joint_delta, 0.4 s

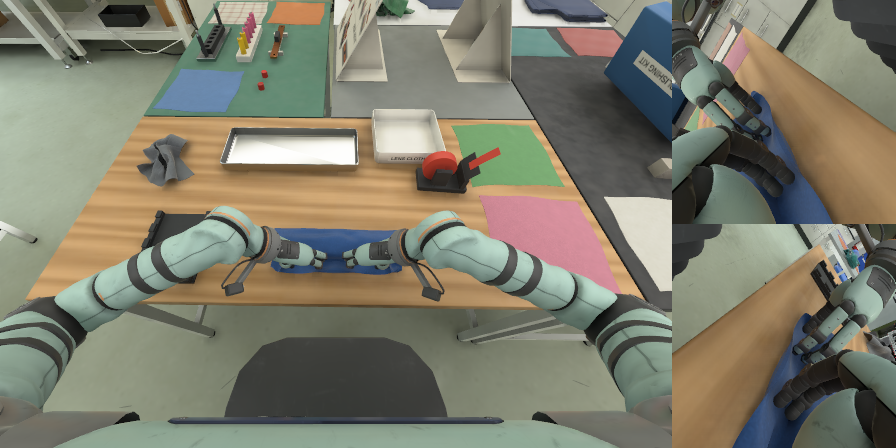R joints 31 45 -46 131 71 -75 4, 337 -63 834, 18 3 -98, 10 99 5, 44, tips 12 11 104, 18 68 105, 4 68 105. L joints 30 45 -44 129 77 -76 -3, 337 69 834, 17 -4 -99, -3 100 -4, 44, tips 13 -11 104, 18 -67 105, 3 -68 105. Torso joints 239. Base. Head 0 52. Camera 133 0 1348, 51 0 -86, 0 -100 0

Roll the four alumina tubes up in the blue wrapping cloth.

R498503496508506495512501t501499500i500500499 L498503496507505497511499t500499500i500500500m500500500 B500500500
